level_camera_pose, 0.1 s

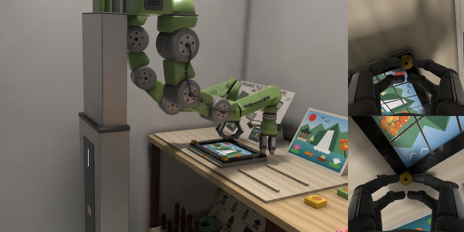R 413 536 1651, 0 100 0, 9 0 100, 20, tips 19 -18 131, 18 18 131, -18 10 127, -18 -9 127. L 281 536 1859, 0 100 0, 100 0 8, 20, tips 18 18 131, 18 -18 131, -18 -9 127, -18 10 127. Base. Camera 581, 1 22 97, 100 -3 0
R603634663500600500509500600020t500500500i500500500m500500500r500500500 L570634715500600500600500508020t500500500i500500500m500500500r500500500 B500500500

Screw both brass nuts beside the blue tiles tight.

R602634661500600500557500582006t500505497i500492496 L568634715500600500592500460006t500495498i500508496r500500501
